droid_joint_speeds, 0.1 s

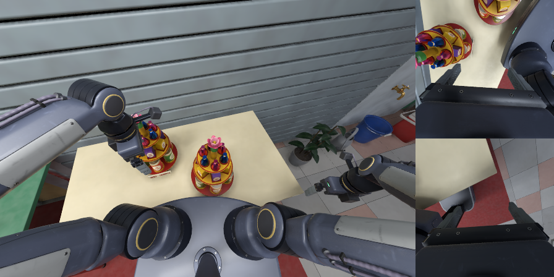R joints 10 -11 -43 129 -27 46 -33, 176 -439 221, 0 0 -100, -7 -100 0, 110. L joints -11 -15 9 120 -16 82 -42, 257 205 381, 0 -1 -100, -91 -42 0, 110. Torso joints 573. Base. Head 0 56. Camera 41 0 795, 56 0 -83, 0 -100 0

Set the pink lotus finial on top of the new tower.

[0.00, 0.00, 0.00, 0.00, 0.00, 0.00, 0.00, 0.00, 0.29, -0.41, -0.60, 0.09, -0.23, 0.08, -0.58, 0.00, 0.000, 0.000, 0.000, 0.00, 0.00, 0.00]
